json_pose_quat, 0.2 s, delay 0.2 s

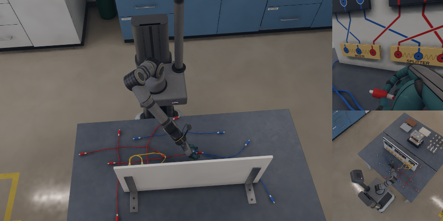R 536 211 51, 4 73 -68, 100 -5 2, 4, tips 15 25 91, 17 46 93, 5 38 59. Base. Camera 1218 40 1574, -54 1 -84, 7 100 -3
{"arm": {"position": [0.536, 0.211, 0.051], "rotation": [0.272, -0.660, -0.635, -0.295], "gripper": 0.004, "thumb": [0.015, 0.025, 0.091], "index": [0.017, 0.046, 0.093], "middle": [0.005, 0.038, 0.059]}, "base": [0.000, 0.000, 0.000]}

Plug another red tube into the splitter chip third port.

{"arm": {"position": [0.522, 0.316, 0.094], "rotation": [0.212, -0.632, -0.655, -0.356], "gripper": 0.000, "thumb": [0.015, 0.032, 0.087], "index": [0.018, 0.037, 0.087], "middle": [0.005, 0.038, 0.057]}}
